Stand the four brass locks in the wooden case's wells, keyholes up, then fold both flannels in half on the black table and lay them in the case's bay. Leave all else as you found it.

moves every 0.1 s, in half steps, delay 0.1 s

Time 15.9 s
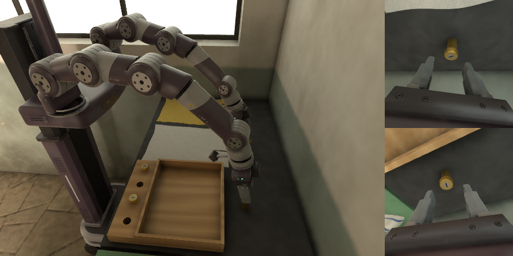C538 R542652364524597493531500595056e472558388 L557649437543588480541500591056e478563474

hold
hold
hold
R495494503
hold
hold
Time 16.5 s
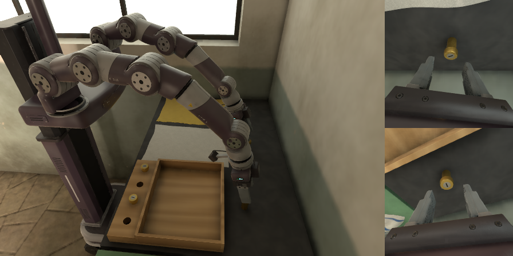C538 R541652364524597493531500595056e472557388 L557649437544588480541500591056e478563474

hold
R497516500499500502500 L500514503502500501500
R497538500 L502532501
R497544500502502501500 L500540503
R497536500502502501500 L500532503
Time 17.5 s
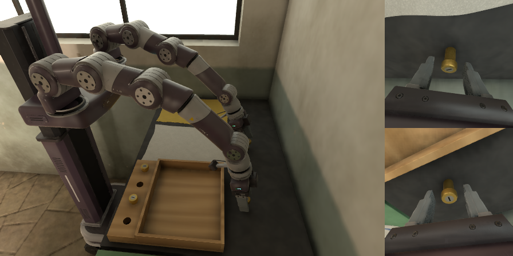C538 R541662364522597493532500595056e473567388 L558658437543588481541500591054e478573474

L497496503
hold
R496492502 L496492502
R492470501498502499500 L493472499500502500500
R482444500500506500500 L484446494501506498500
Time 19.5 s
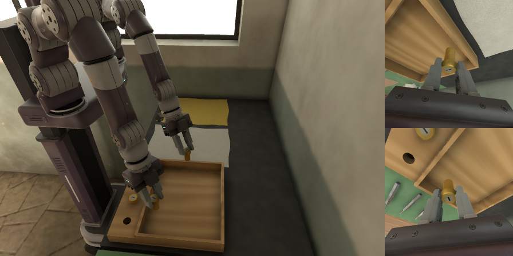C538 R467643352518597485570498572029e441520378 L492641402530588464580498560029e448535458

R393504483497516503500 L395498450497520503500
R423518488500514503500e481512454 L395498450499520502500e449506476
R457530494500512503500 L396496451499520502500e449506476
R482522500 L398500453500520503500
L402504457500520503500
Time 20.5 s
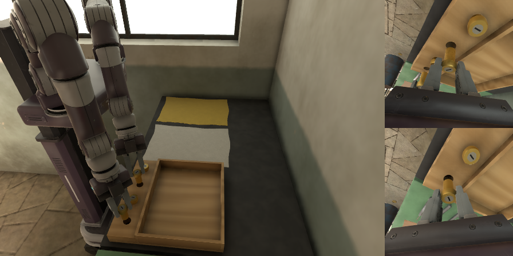C538 R447648349514597482578500562029e433522368 L452646382516588456594500534029e429539448

hold
R500504503 L499504502
R502514501 L500512500
R503514500 L502512501
R500512500 L500510503
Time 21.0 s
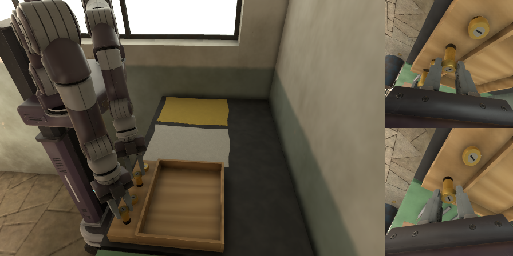C538 R447650348514597482578500562029e434524367 L452648382516588456594500534029e428541447

R497512503 L497512503
R497512503 L497512503
R497516503 L499518504
R499520502 L497522503
R499520502 L499518502
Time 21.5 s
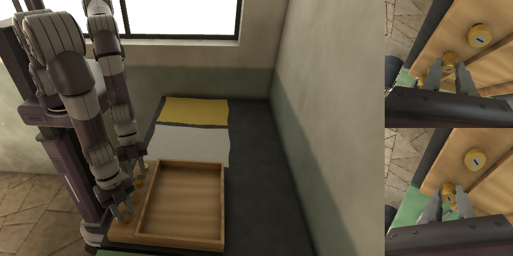C538 R447656348514597482578500562029e435528365 L452653382516588456594500534029e429546447

R500514503 L497514503
R499508504 L497508503
R497502503498500499510 L497502503500500500510
R497498503498500499509 L497498503500500500509
hold
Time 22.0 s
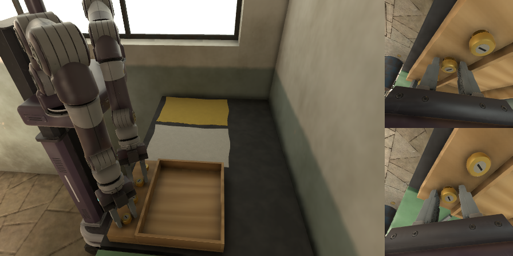C538 R447659348514597481578500562039e437533363 L452657382516588456594500535039e429550447

hold
L500494503
R499496502 L500472503
L500450506499498502500
L507448519500486506500
L515460534501474511500
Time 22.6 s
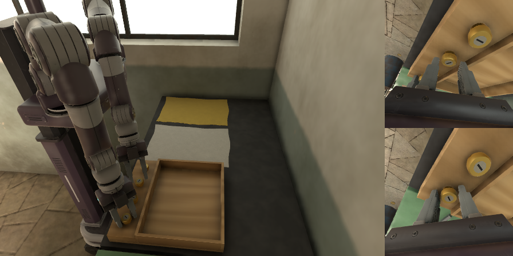C538 R447659348514597481578500562038e437533363 L453651382516588456594500535038e429544447

L521476540502468513500
L523490541502468513500
L521496543502466513500
R499492502 L521496543502466513500
R497472503 L523496541502466513500
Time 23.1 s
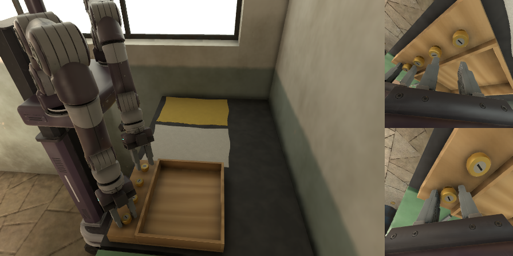C538 R447659348514597481578500562038e437533363 L458646392517591462579510560038e431537452

R500450506500498500500 L521498543502466513500
R508448521500486503500 L521496543501468511500
R518458537502474504500 L521496543501466511500
R523474544500468506500 L521496543501466511500
R523490544500466506500 L521498543502466510500
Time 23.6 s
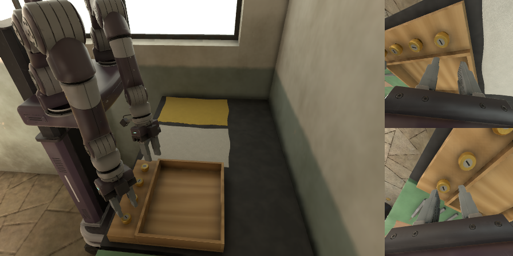C538 R449649352515597483572501570038e436523369 L464646403518593468554518582038e435535456

R524496545502466504500 L522498541502466510500
R524496545500464503500 L523498541502466510500
R524496545499464504500 L521500543502466510500
R524494545500466506500 L520500541502466510509
R524494545502466504500 L520500541501466508500
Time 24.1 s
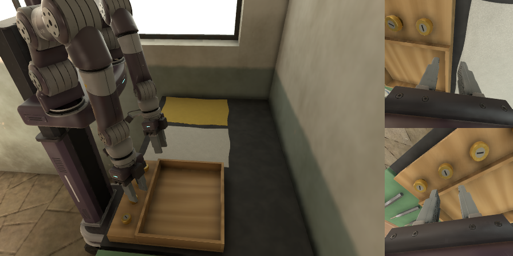C538 R456648364515598488544505590038e442522378 L470646414517595476523520595038e439533460

R521496545500466503500 L520502541501466508500
R521496545500466503500 L520502541502466510500
R523494547500466503500 L520504541503466508500
R524494545499466504500 L520504541502466507500
R523494544499466504500 L520504541502466507500
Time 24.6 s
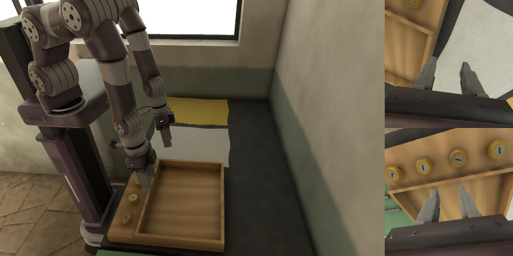C538 R463648376514599492513506599038e447521386 L476648425515597482489520597047e443533464

R523494544500466503500 L518506540502466507500
R524494545500466503500 L518506540502464507500
R523496547499466504500 L518506540502464507500
R523496547499466504500 L518506540502466507500
R523494547499464504500 L519506538502466507500
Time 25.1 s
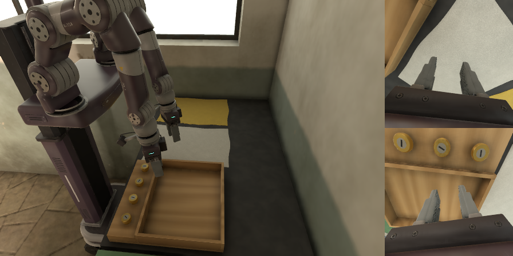C538 R470647388512599496480507598038e451521395 L481650436513598488455516588047e448534468

R524494545500464503500 L519506538500466506500
R524494545499466504500 L518506540500466506500
R523494547499466504500 L517508541503464505500
R523494547497466503500 L518508540503464505500
R521498545499466502500 L518506540502466507500
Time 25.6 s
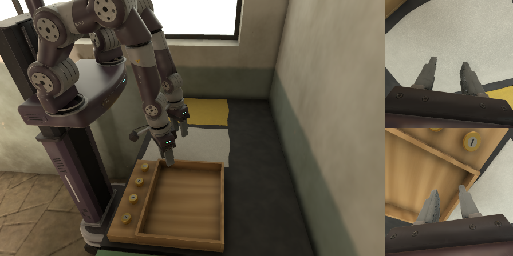C538 R476647399508600499448505585038e454521404 L487653447509599493428512568047e453536472

R521500545500466503500 L518506540502466507500
R521502543499466504509 L518506540503466505500
R520506541499466504500 L519506538503466505500
R518510540500466503500 L517506539503466505500
R518512537499466502500 L517506539502464504500
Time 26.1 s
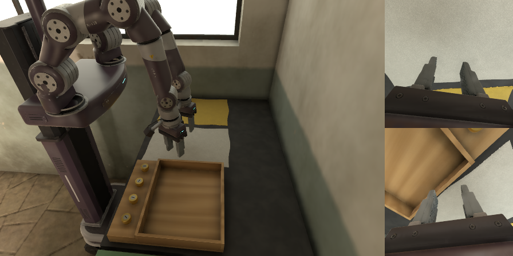C538 R483648411505600500423504563047e458523412 L492655457504600497409505541047e459538477

R518516537499466502500 L515506537502466504500
R518520537500466503500 L513504530503474503500
R518522534500466503500 L510502522503482503500
R516524533500466503500 L504500511502490501500
R513524530500466503500
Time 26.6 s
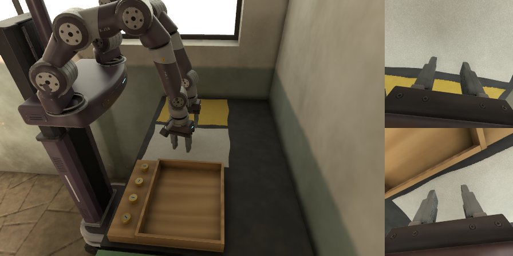C538 R488654420502600500406502535047e462530419 L497657466500600500401500515047e464541481

R510520525499474502500
R507514517500482500500
R504506511
hold
R499498502500500500500
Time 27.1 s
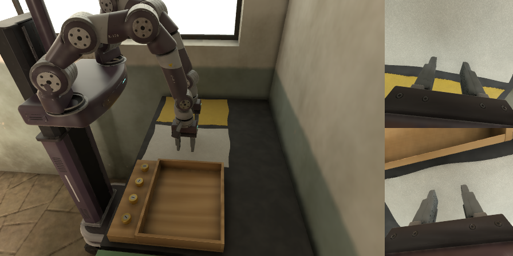C538 R491659426500600500401500514047e465536423 L497657466500600500401500513047e464541481

hold
R499500502 L499500504
R497512500 L498514506
R496528499 L498530506
R496538499 L498538506
R496540499 L498540506
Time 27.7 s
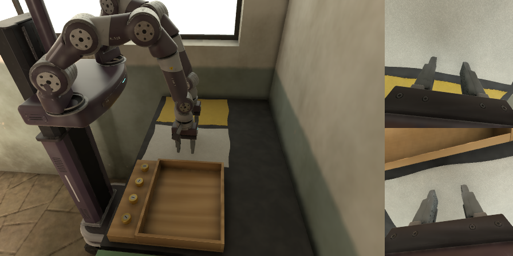C538 R491663425500600500401500514047e467539423 L497661467500600500401500513047e465544481

R497530500 L496532505
R497518503498500499495 L497518503500500500495
R497506503 L499506502
R497502503500500500490 L497504503500500500490
R497502503502500501490 L497504503500502500490
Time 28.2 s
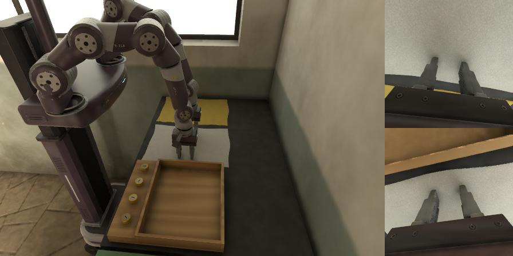C538 R491670425500600500401500514042e469545423 L497668467501600500401500513042e467549480

R499502502500500500490 L495504503499502502490
R499502502500502500490 L495504503499502502490
R497502503500502500490 L496504505502500501490
R497502503500500500490 L497504503502500501490
R496502502500500500493 L497504503499500502492
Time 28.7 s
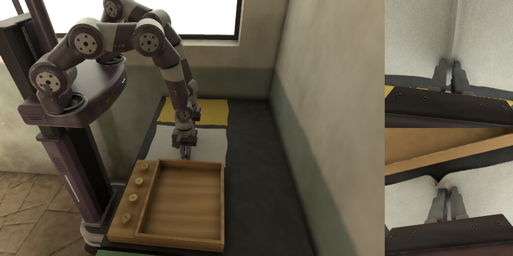C538 R491670425500600500401500515013e469545423 L497668467501600500401501514015e467549480

R496502502500500500493 L497502503499500502493
R499500502 L495502503502502501495
R499496502500502500500 L495496503
R499490502 L495490503
R497480503500500500495 L497482503
